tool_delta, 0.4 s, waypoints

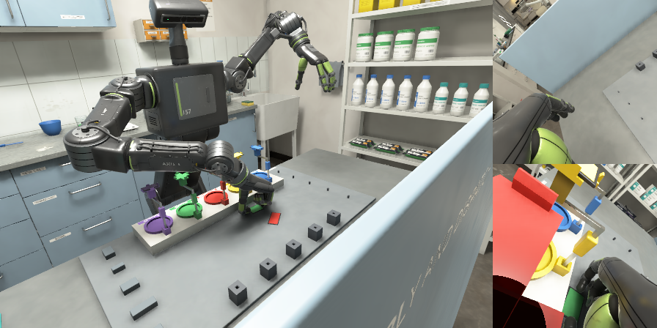R 2 419 649, 1 100 0, 82 0 57, 22, tips 17 20 107, 17 71 108, 6 43 65, -10 41 59, -21 40 53. L 211 124 920, 0 100 0, -67 0 75, 96, tips 15 12 123, 21 -106 124, 4 -106 125, -13 -107 122, -28 -104 102. Base. Camera 423, -2 39 92, 100 6 0

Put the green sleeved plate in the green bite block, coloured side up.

R498510479500500499485t500503499i501495499m500501499r500500500l500501499 L500500500 B500500500
